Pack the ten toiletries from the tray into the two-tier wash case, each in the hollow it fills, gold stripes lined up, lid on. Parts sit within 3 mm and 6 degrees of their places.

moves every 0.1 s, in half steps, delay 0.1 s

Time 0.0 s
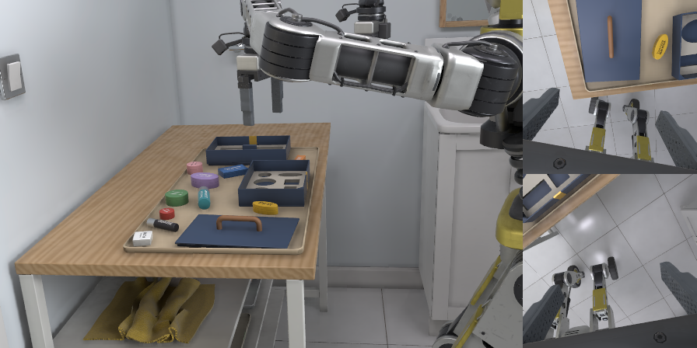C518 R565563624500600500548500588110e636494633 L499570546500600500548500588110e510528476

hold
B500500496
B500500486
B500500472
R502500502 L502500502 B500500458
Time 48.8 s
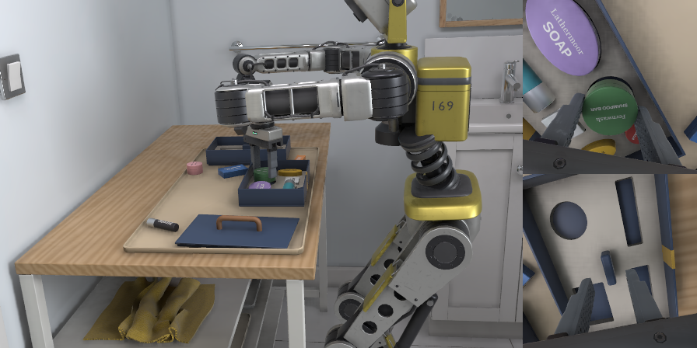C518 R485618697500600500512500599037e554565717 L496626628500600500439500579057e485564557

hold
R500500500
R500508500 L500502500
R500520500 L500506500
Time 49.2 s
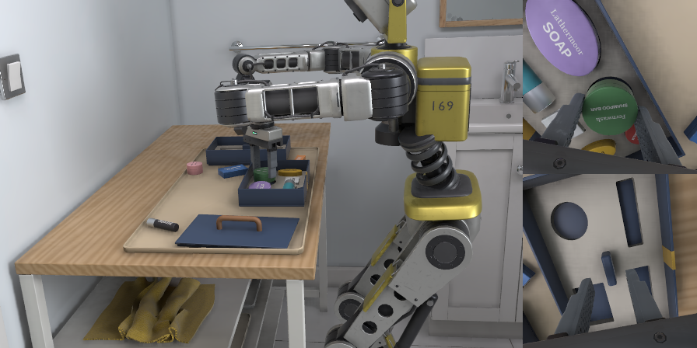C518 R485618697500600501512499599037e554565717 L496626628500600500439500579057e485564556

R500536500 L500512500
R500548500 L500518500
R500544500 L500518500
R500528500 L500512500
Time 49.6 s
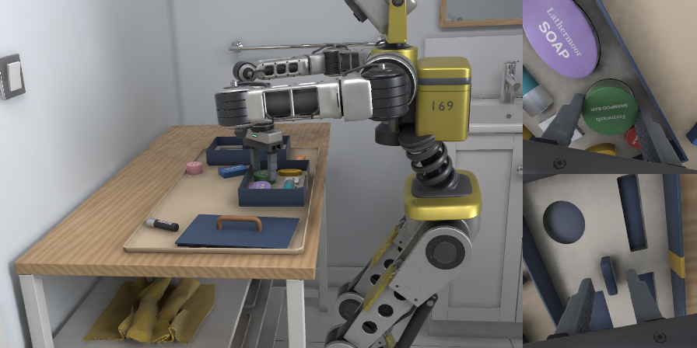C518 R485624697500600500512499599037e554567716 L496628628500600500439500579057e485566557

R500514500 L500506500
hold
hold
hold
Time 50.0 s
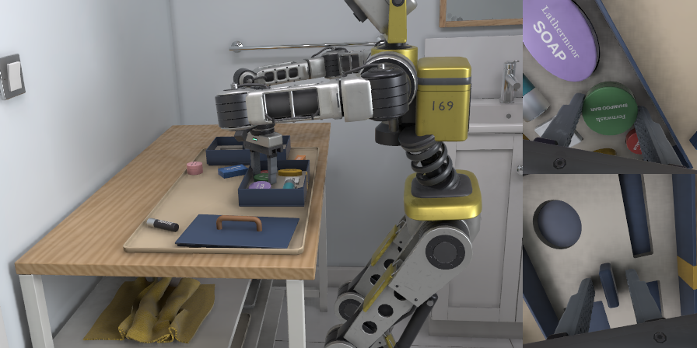C518 R485629697500600501512499599037e554569716 L496630628500600500439500579057e485566557

R500500500498500500463 L500502500500502500510
L500502500500502500509
hold
hold
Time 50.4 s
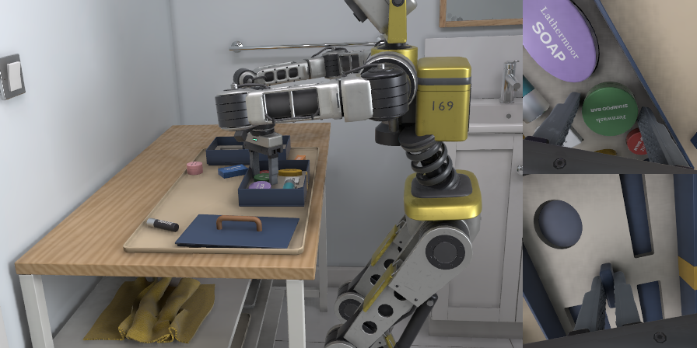C518 R485628697500600500512500599011e554569716 L496630627500600500440500580066e485567557

R500490498500502500500 L500488500
R500470496 L500468500
R504444480500510502500 L500454500
R511422457500526500500 L500450498
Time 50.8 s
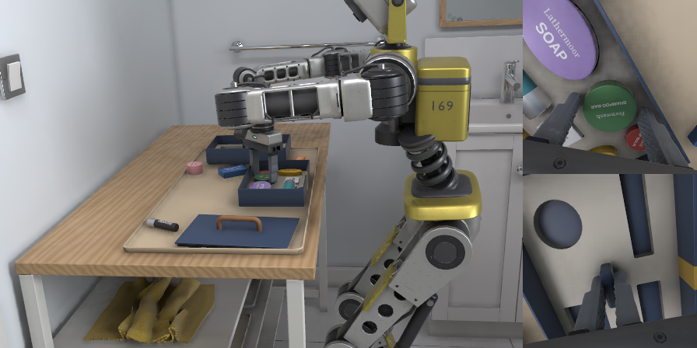C518 R485626697500600500513500599011e554568716 L496627628500600500440500580066e485565557

R518430426500544500500e486472496 L491460491500498500500
R526460394500562500500 L479482475500494500500e495484475
R532488375500574500500 L457498453500492498500e492490449
R533498365500578500500 L434502428500488500500
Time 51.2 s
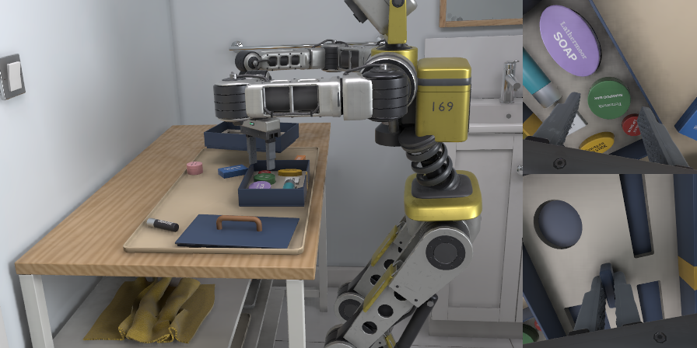C518 R489614682500600500543500590011e552563716 L494620625500600500438500579066e484561554

R533500363500580498500 L418504408500486500500
R533498363498580500500 L411506400500484500500
R533498363498580500500 L409508395500482500500
R533500365498580500500 L407508395498482500500
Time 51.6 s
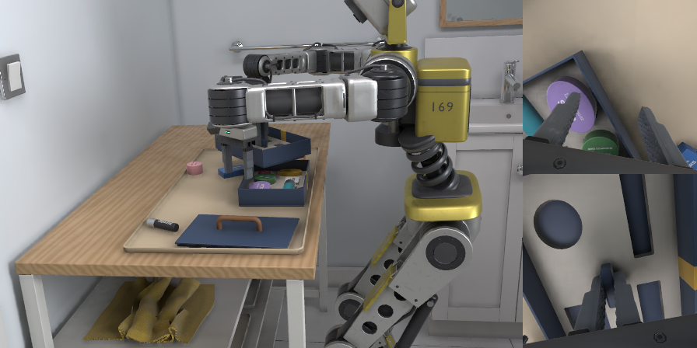C518 R496613653500600501586500552011e541565709 L478620607500600501431500572066e483560535

R532502375500576500500 L405510397498484500500
R528502392500566500500 L407510397500484500500
R519504422498548500500 L409510399500484500500
R511508455498528500500 L409508399500484502500
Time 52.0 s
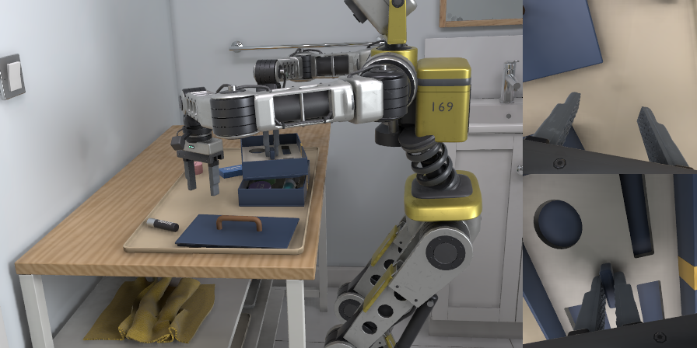C518 R502614626500600501600500500011e526566694 L457622585501600500422500563066e486561519

R504506482500512500500 L421508413498486502500
R501502494500504500500 L439508433498488502500
L460506457500492500500
L480502480
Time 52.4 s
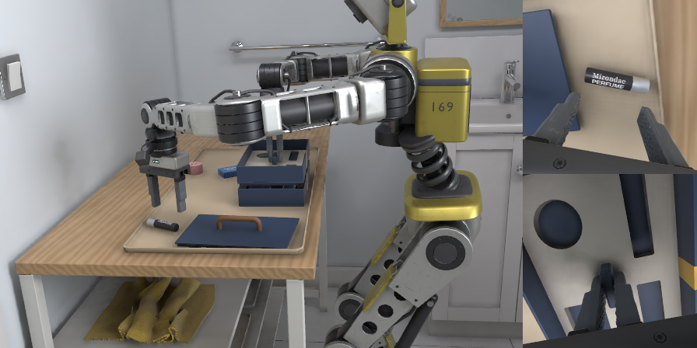C518 R504615620500600500599500487011e522567689 L441624566500600500416500554066e488562513

hold
L500500500
hold
hold
R502500500 L500506500500500500526
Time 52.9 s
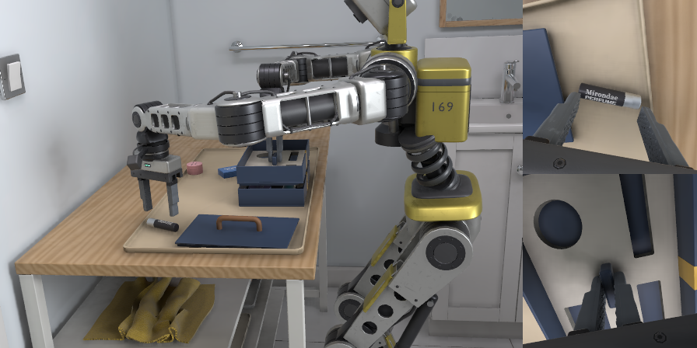C518 R504615620500600500599500486011e522567689 L438625564501600500415500553066e489563512

R502502502 L500512500
R500506502 L500520500
R500510500 L500524500
R500512500 L500524500500500502500
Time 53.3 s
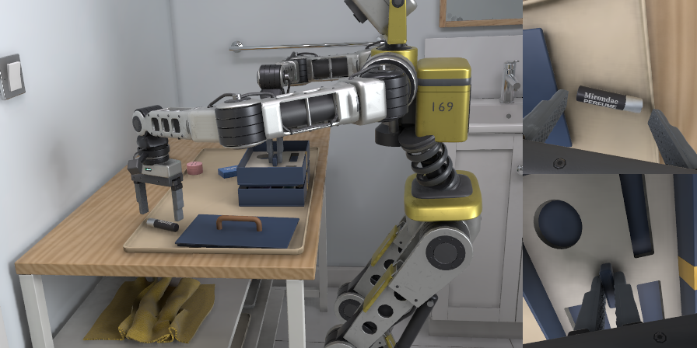C518 R504616620500600500599500487011e523568690 L438628564501600500415500553092e488564513

R500510500 L500522500
R500508500 L502516500
L500508500
R500502500 L500502500
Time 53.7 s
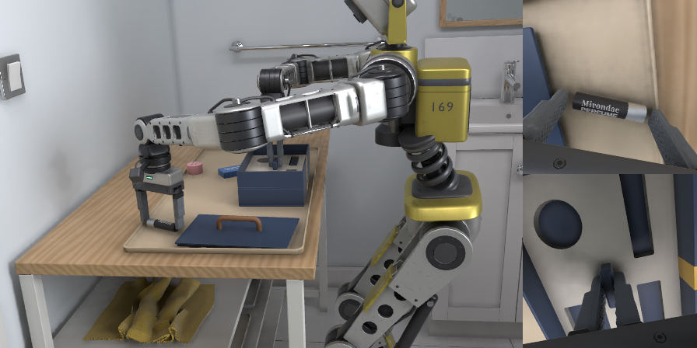C518 R504618620500600500599500487011e523569690 L438632564500600500415500553092e489566513

hold
hold
R500502500500500500540 L500500500500500500484
R500502500500500500540
R500502500500500500534
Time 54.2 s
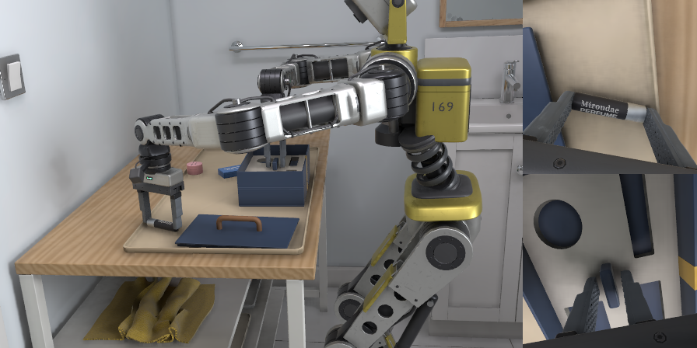C518 R504619620500600500599500487051e523570690 L438632564500600500415500553079e489566513

R500500500
L500500500500500500496
hold
hold
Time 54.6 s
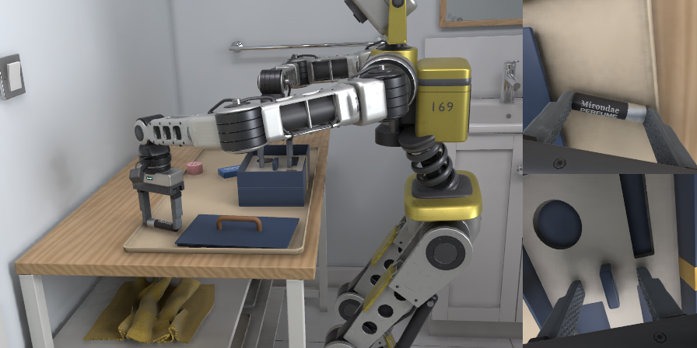C518 R504619620500600500599500487060e523570690 L438632564500600500415500553079e489566513

hold
R498488502 L500490500
R495470506 L502470502
R480456518 L515440514500506500500
R454454535500502500500 L533408530500514500500e498454496
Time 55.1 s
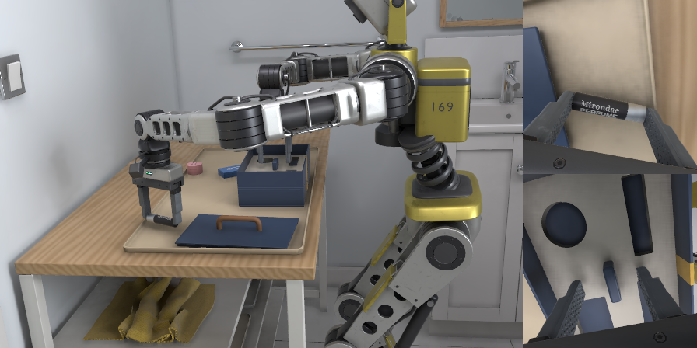C518 R503615621500600500599500487060e523568690 L439628564500600500415499553079e489565512

R428466554500504500500 L557396553500524500500
R407484572500506500500 L580406573498534500500
R396502583 L595438587498540498500
R390512586500504500500 L601472592500542498500
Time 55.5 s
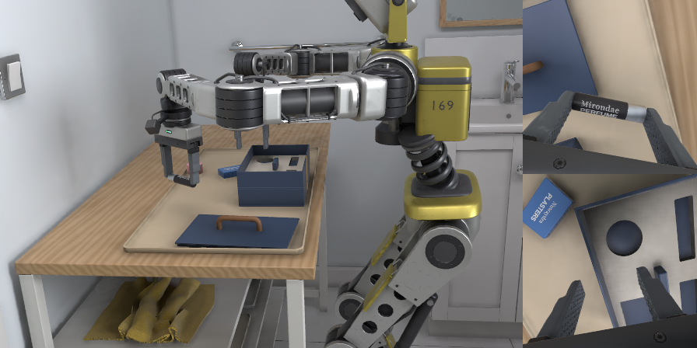C518 R486609634500600500599500483060e525563694 L452608576499600500428499569079e488555513

R388522586502506500500 L604494594500544498500
R388532584502506502500 L604500594500544498500e483494563
R394538581500504502500 L601502592500542500500e484492569
R405538574500504502500 L595500587500540500500e488492575
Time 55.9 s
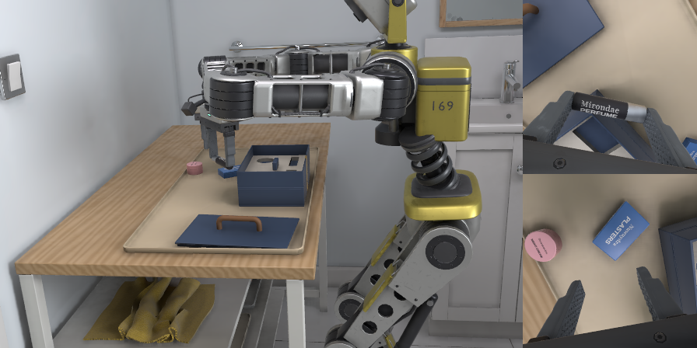C518 R463614652501600500598499480060e524564692 L474606596500600500454500589079e485553523

R417536563502504502500 L593500585500540498500
R436534547 L595500587500542498500
R456528531502502502500 L601504592502542500500
R478520514 L602514592502542500500
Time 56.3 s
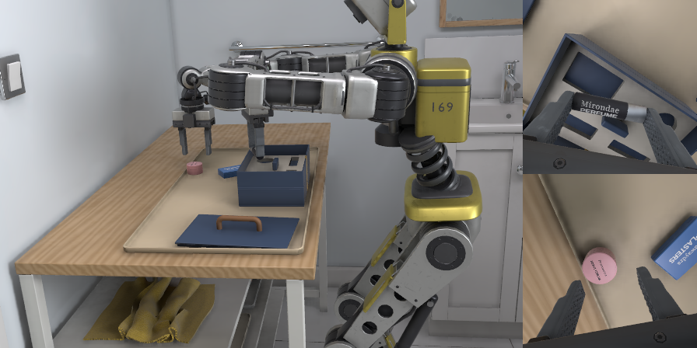C518 R447621665501600500597499477060e518566682 L495606615499600499483501598079e483552541

R492512503 L595524585500540498500
L575534569500532498500
L553538548502524500500
L529530525502512500500
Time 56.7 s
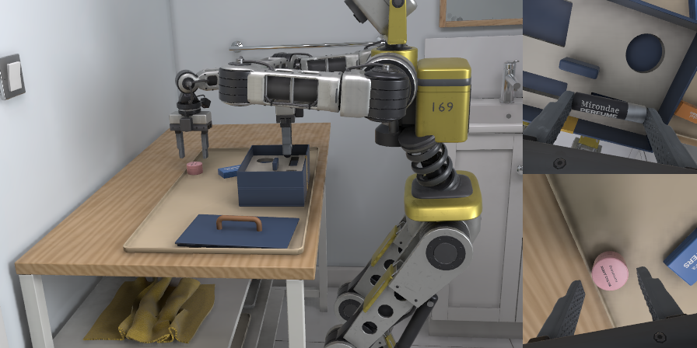C518 R446623666500600500597500477060e516567678 L514612632500600499509501600079e486554563

L511518511
L500508502500500500500
hold
hold
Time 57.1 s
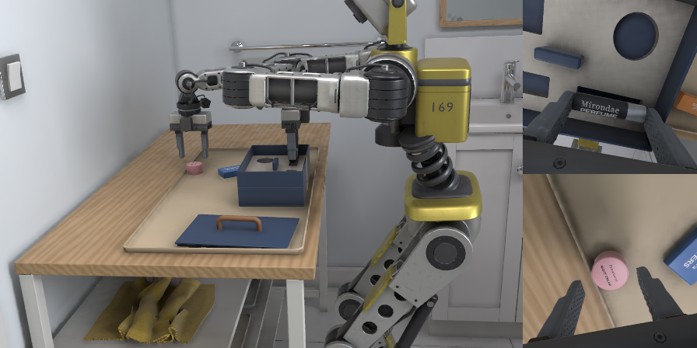C518 R445623666500600500597500477060e516567679 L516615634499600500513500599079e488557568

R500512500 L500504500
R500526500 L500510500
R500532498 L500516500
R500530498 L500516500500502500500
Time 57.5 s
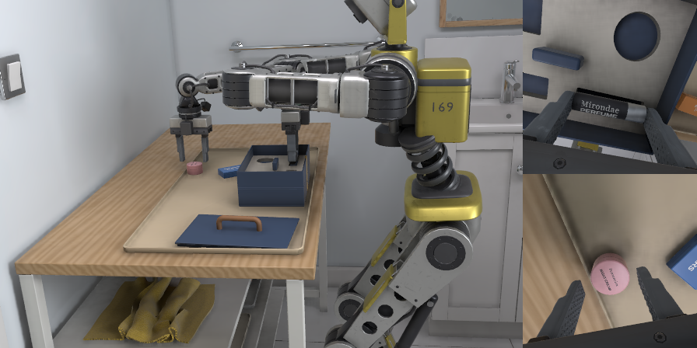C518 R445627666500600500597500477060e517568678 L516617634500600500513500599079e488557568

R502522500 L500514500
R500512500 L500510500500500500500
hold
hold
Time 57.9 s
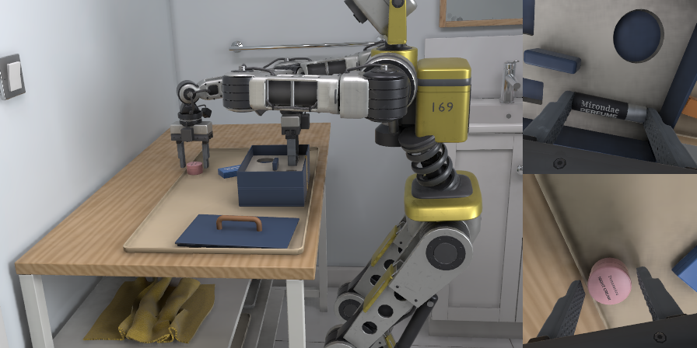C518 R446631666500600500597500477060e517570678 L516619634500600500514500599079e488559568

hold
R500500500500500500482 L500500500500500500510
L500500500500500500504
hold
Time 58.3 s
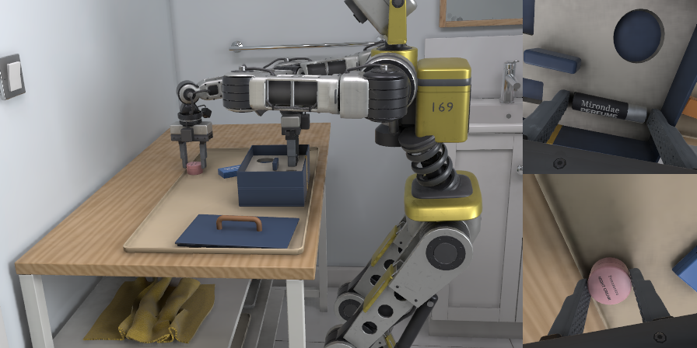C518 R445631666500600500597500477045e517570678 L516619634500600500513500599087e488559568

hold
R502490500500500500497 L500490498
R504470498 L500470498
R517438492 L495454487
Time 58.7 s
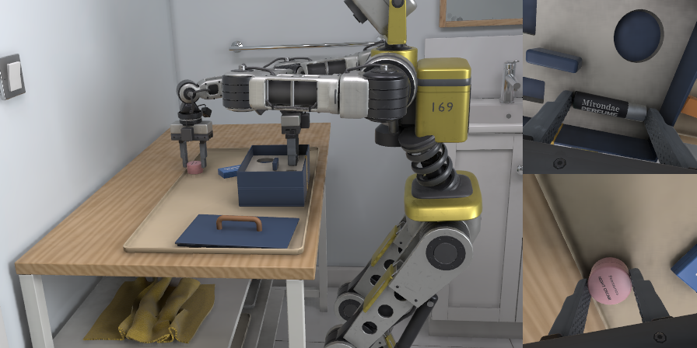C518 R446629666500600500597500477045e517570678 L516618634500600500514500599083e488559568

R538406480500498500497 L487448470
R564398467500496500497 L478460445500502500500
R587414455500496500497 L468480424
R602438447500494498497 L462496409498504500500
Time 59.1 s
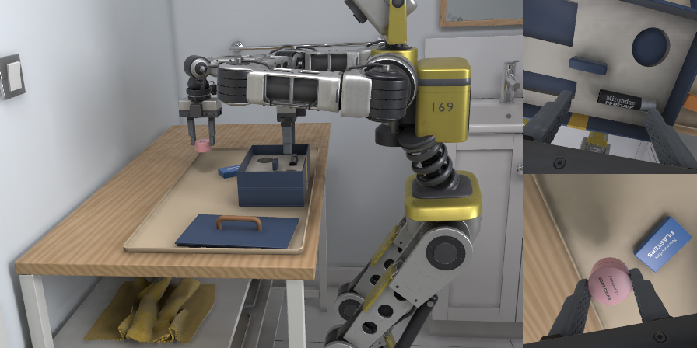C518 R456611660499600500598501479045e521563687 L513609625499600500514500599083e486554561

R615466440498494498497 L457500399
R622490437498494498497 L456500390500504500500
R622500437500494498497 L454500386500504500500
R613504440500494498497e518500518 L454502386e521502369
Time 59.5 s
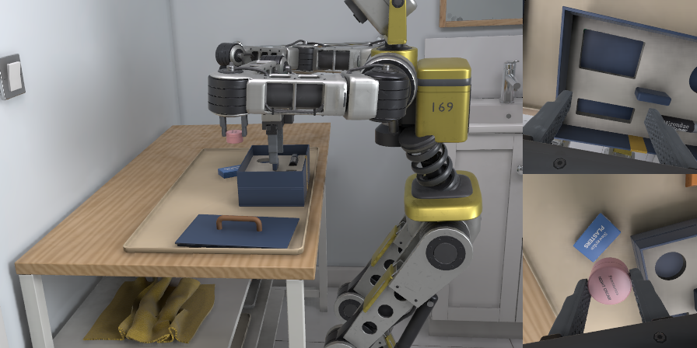C518 R480604648499600500599501483045e529561699 L503608603499600500517500599083e483554537

R590514454498494498497 L454506388498504500500e532502375
R560526468498496498497 L454512388e543508380
R530538483500498498497 L452520386498504500500e555512383
R511540493500500498500 L454526386
